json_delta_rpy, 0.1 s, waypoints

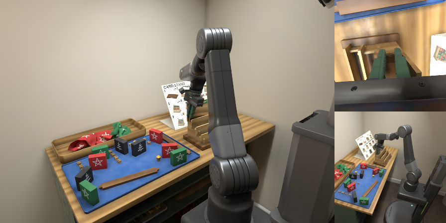R 539 -262 162, 14 12 -98, 99 -9 13, 14. Base. Camera -268 495 618, 75 -56 -36, -60 -80 -2

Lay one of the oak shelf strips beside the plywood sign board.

{"arm": {"position": {"x": -1.2, "y": -0.6, "z": 0.1}, "rotation": {"roll": -0.1, "pitch": -0.1, "yaw": 0.2}, "grip": 0.16}, "base": {"forward": 0.7, "left": 1.0, "turn_left": 0.0}}
